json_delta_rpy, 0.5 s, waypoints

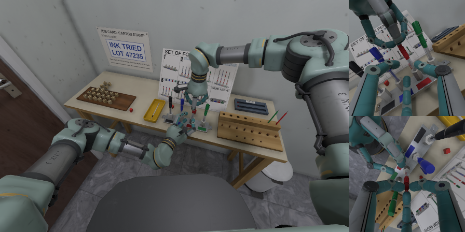R 569 -122 136, 0 0 -100, 96 -28 0, 12, tips 0 -14 132, 13 7 132, -12 7 132. L 534 -90 83, 82 -57 0, -57 -82 0, 37, tips 0 26 146, 23 -13 147, -23 -13 146. Base. Camera 105 -4 594, 66 -3 -75, -5 -100 0

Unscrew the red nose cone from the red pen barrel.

{"right": {"position": {"x": 0.4, "y": 0.6, "z": 7.0}, "rotation": {"roll": -0.1, "pitch": 0.1, "yaw": -70.8}, "thumb": {"thumb_x": 0.0, "thumb_y": -1.0, "thumb_z": 1.0}, "index": {"index_x": -0.2, "index_y": -0.3, "index_z": -0.2}, "middle": {"middle_x": -0.3, "middle_y": 0.3, "middle_z": 0.0}}, "left": {"position": {"x": -0.1, "y": 0.0, "z": 0.1}, "rotation": {"roll": -0.1, "pitch": 0.0, "yaw": 0.0}, "thumb": {"thumb_x": 0.0, "thumb_y": 0.6, "thumb_z": -0.2}, "index": {"index_x": -0.2, "index_y": 0.0, "index_z": 0.1}, "middle": {"middle_x": -0.6, "middle_y": 0.0, "middle_z": 0.1}}, "base": {"forward": -0.1, "left": 0.1, "turn_left": 0.0}}
